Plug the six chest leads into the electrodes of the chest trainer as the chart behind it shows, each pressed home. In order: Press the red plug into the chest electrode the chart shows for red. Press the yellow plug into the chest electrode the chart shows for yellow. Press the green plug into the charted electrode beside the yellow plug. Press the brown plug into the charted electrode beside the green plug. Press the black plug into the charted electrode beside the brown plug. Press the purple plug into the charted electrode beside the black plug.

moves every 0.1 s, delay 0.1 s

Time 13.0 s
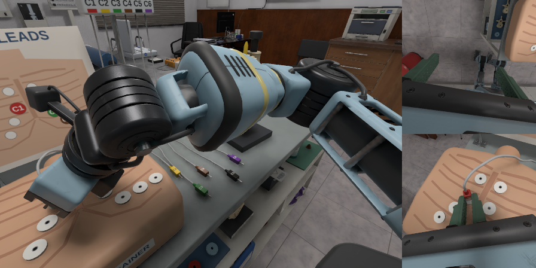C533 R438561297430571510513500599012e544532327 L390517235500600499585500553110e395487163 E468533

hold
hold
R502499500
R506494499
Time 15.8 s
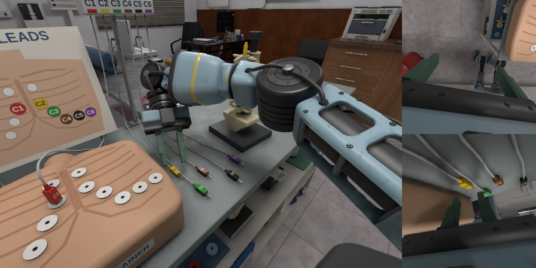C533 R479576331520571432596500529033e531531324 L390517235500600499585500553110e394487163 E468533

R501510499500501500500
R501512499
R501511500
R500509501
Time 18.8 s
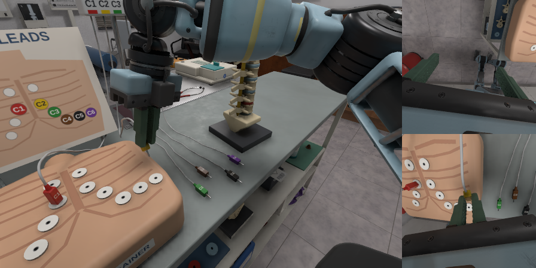C533 R467554320478597487556523579012e554514323 L390518235500600499585500553110e394488163 E468533

R473494478518484522500e506510504
R473497479518485522500
R474500480517485521500
R476505482515486519500
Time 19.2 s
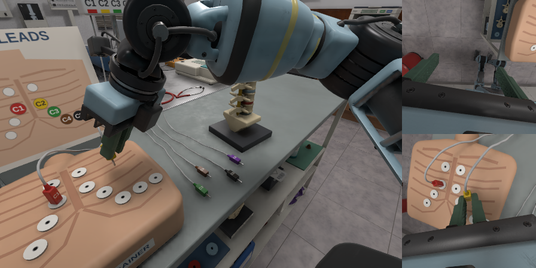C533 R455552311449586504530513595012e557517324 L390517235500600499585500553110e394488163 E468533

R479511484513489516500
R486511488509492511500
R492507492505495507500
R496503497
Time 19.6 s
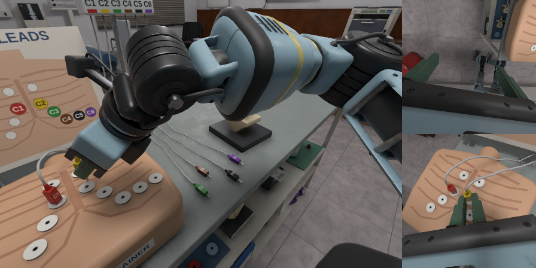C533 R447555304431572508513501599012e557522326 L390517235500600499585500553110e394487163 E468533

R499502500501499501500
R500501500
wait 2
R501501500
R501503500
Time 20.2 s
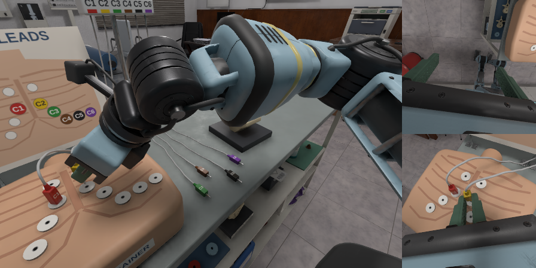C533 R446556304430571508512500599012e557523326 L390517235500600499585500553110e394487163 E468533

R501504500
R500505500
R500506500
R500506499
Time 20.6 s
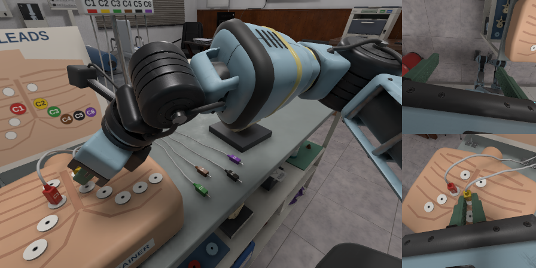C533 R447558304430571509512500599012e557524327 L390517235500600499585500553110e394487163 E468533

R500505499
hold
R501502499
hold
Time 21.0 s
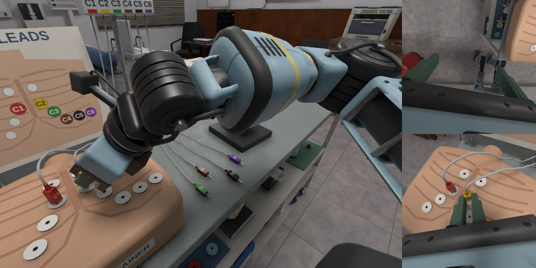C533 R446559304429570509512499599012e557525327 L390517235500600499585500553110e394488163 E468533

R501502499
R501505499
R501510499
R501513499
R501514499
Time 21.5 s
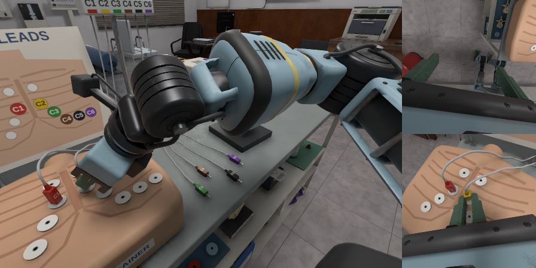C533 R446560304429570509512499599012e557526327 L390517235500600499585500553110e394488163 E468533

R501514499e498501500
R501514499
hold
R501513500
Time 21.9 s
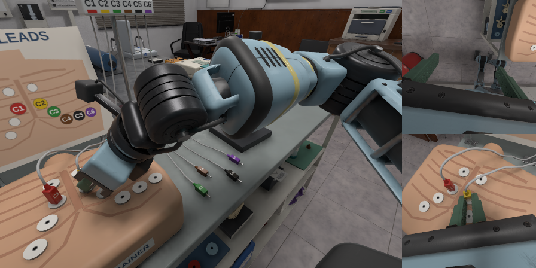C533 R446562304428568509512499599012e557526327 L390517235500600499585500553110e394488163 E468533

R501508499
R501504499
R501500499
R501498499
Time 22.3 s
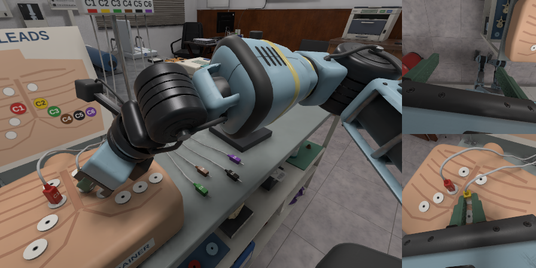C533 R446561304428569509512499599012e557525327 L390517235500600499585500553110e394487163 E468533

R501497499
hold
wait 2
R500500500
hold
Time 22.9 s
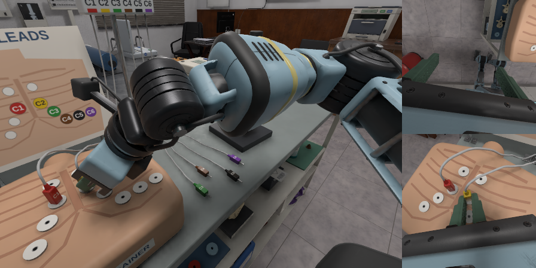C533 R446561304430571509512500599012e557525327 L390517235500600499585500553110e395487163 E468533

hold
hold
R501500500500500500518
hold
hold
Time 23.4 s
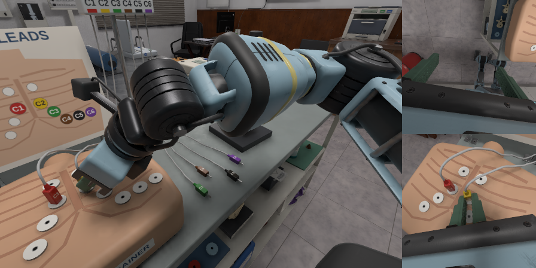C533 R446561304430571509512500599014e557525327 L390517235500600499585500553110e395487163 E468533

R500500500
R501498500
R505493499
R513488499499501498500
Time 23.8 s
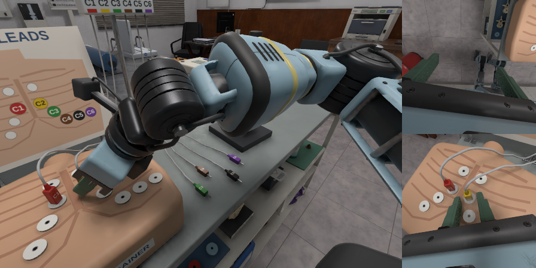C533 R447561304430571509512500599030e557525327 L390517235500600499585500553110e394487163 E468533

R523484500497503494500
R531484502494505489500
R537489506489509483500
R539494508486512478500
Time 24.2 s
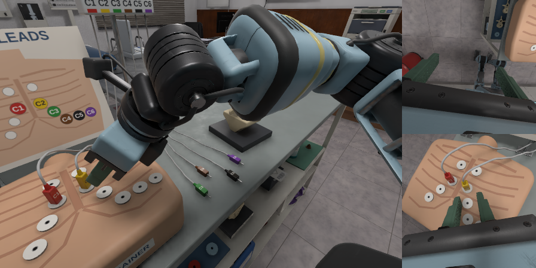C533 R456555304437577508516503599030e563521325 L390517235500600499585500553110e394487163 E468533

R537499508484512475500
R535503508483513473500
R534505509484513473500e489501501
R533506509484513473500
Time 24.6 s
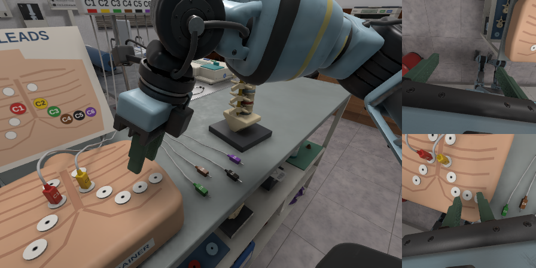C533 R472554308468595497537516591030e564517324 L390517235500600499585500553110e394487163 E468533

R532507509483513473500
R532507510484513473500e490498500
R532507510484513473500e492499500
R529510509485513474500e490505502
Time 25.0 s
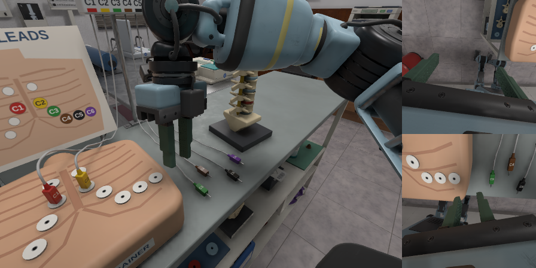C533 R486556311504597475560518578030e560518325 L390517235500600499585500553110e395487163 E468533

R521520509485512475500e485514505
R512530508486511476500e481520506
R505538507488510479500e478520505
R501538505491508484500e479513502
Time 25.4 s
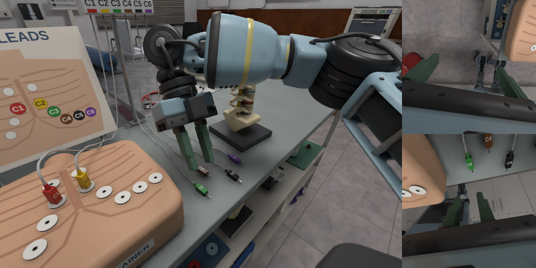C533 R496565315531582451578507562030e554523326 L390517235500600499585500553110e394487163 E468533

R500527502495504491500e485505500
R500514501498502497500e492501500
R500505500
R500502500500500500500
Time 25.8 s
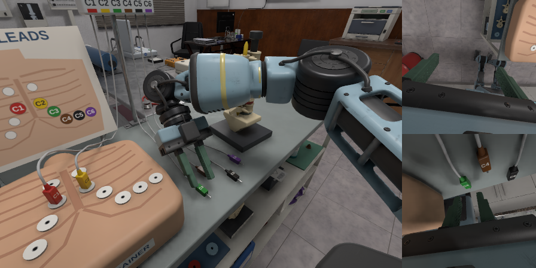C533 R496576317539571441584500555030e547527327 L390517235500600499585500553110e395487163 E468533

hold
hold
R499504502500499501500
R498509503500498501500
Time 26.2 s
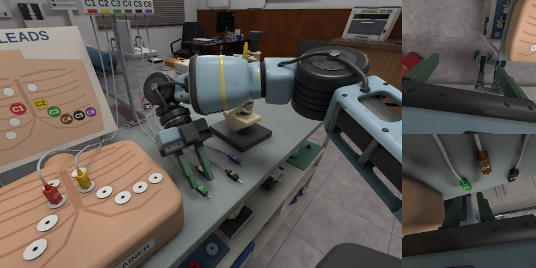C533 R496577317539570441584500555030e547527327 L390517235500600499585500553110e394487163 E468533

R498511502
R499510500
R500508500
R500506500
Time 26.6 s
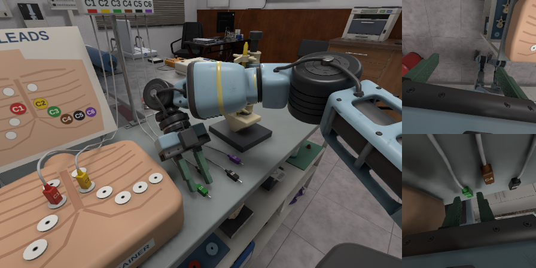C533 R495581317540571441583500556030e546530327 L390517235500600499585500553110e394487163 E468533

hold
R500501500
hold
hold
R500500500501500500470
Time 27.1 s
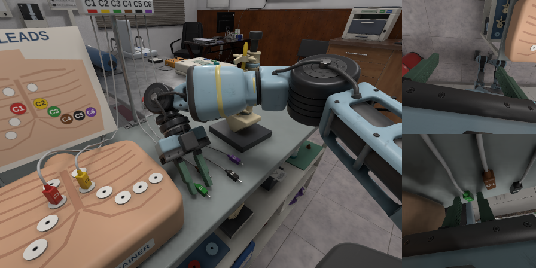C533 R495583318540571441583500556030e546531327 L390517235500600499585500553110e394488163 E468533

hold
hold
hold
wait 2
R500496500
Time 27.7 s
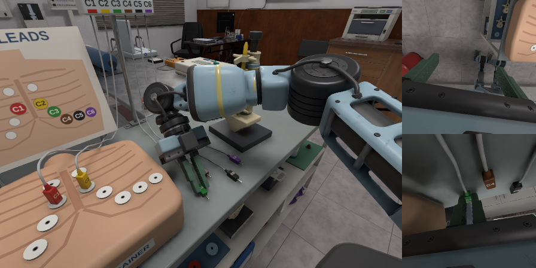C533 R495583318540571442583500556012e546530327 L390517235500600499585500553110e394488163 E468533

R500488499501499501500
R499475499504496506500
R499462498508493513500e518472494
R497454497511491520500e527468492
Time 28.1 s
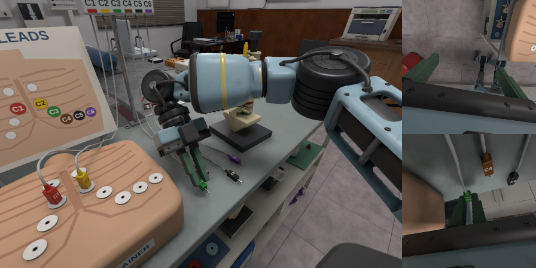C533 R495575317537576447580503560012e548527327 L390517235500600499585500553110e394487163 E468533

R494453495514488525500e530471491
R487461493516487527500e527476491
R477474490516487527500e519485493
R469485488516487527500e512499499
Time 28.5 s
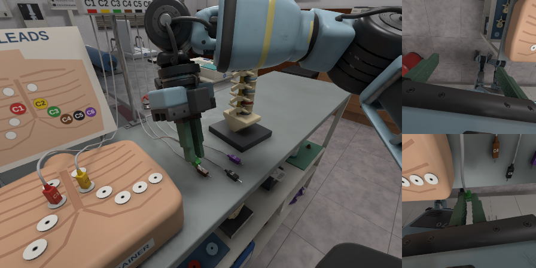C533 R491557315512595471564515575012e559515323 L390517235500600499585500553110e394488163 E468533

R465491487516486527500e507513505
R464493487516486527500e505515506
R463494487516487528500
R463494487516487528500
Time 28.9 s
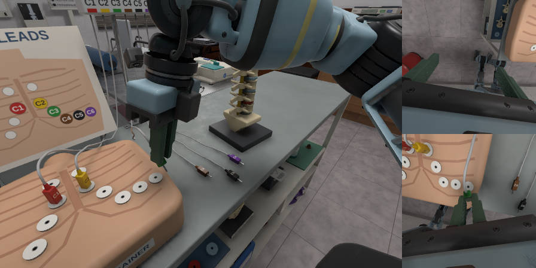C533 R476553309476597494540516590012e562517324 L390517235500600499585500553110e394487163 E468533

R464496487515487527500
R466502488514488525500
R469510489513490522500e501512504
R477513491509492516500
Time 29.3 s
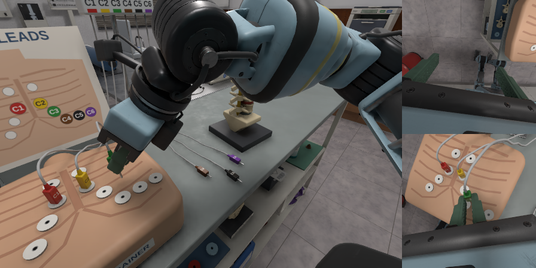C533 R460552303441580507518505598012e564521325 L390517235500600499585500553110e394487163 E468533

R486510494506495510500
R493507498503498505500
hold
hold
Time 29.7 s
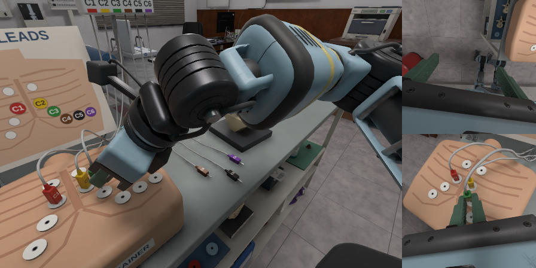C533 R455556301430571509511499599012e564525327 L390517235500600499585500553110e394487163 E468533

R500500500500500500500
hold
hold
R500502501
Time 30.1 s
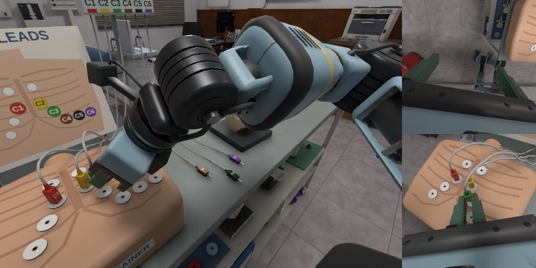C533 R455556301430571509511499599012e563525327 L390517235500600499585500553110e394487163 E468533

R500504501
R500505501
R500505500
R500506500
